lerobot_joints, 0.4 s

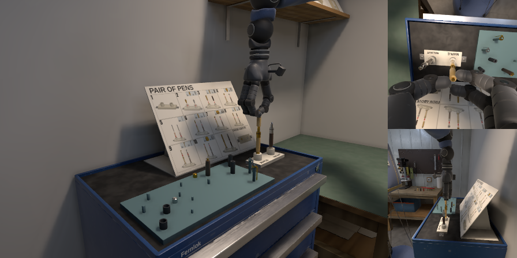R joints 120 54 -122 120 -75 11 72, 649 -346 164, 0 0 -100, 16 99 0, 2, tips 0 -14 159, 15 15 161, -15 7 158. Torso joints 818. Base. Camera 304 400 312, 62 -75 -23, -77 -63 -2
{"j1.pos": 119.9, "j2.pos": 53.9, "j3.pos": -122.2, "j4.pos": 120.3, "j5.pos": -75.4, "j6.pos": 10.8, "j7.pos": 72.2, "grip.pos": 2, "thumb_x.pos": 0.0, "thumb_y.pos": -14.1, "thumb_z.pos": 158.9, "index_x.pos": 15.2, "index_y.pos": 14.6, "index_z.pos": 160.9, "middle_x.pos": -15.2, "middle_y.pos": 7.1, "middle_z.pos": 158.3, "t1.pos": 818.5, "forward.pos": 0.0, "left.pos": 0.0, "turn_left.pos": 0.0}

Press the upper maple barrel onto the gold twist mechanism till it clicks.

{"j1.pos": 119.8, "j2.pos": 53.9, "j3.pos": -122.2, "j4.pos": 120.3, "j5.pos": -75.3, "j6.pos": 10.6, "j7.pos": 72.2, "grip.pos": 0, "thumb_x.pos": 0.0, "thumb_y.pos": -9.1, "thumb_z.pos": 155.9, "index_x.pos": 15.2, "index_y.pos": 7.6, "index_z.pos": 157.9, "middle_x.pos": -15.2, "middle_y.pos": 7.2, "middle_z.pos": 158.3, "t1.pos": 818.5, "forward.pos": 0.0, "left.pos": 0.0, "turn_left.pos": 0.0}
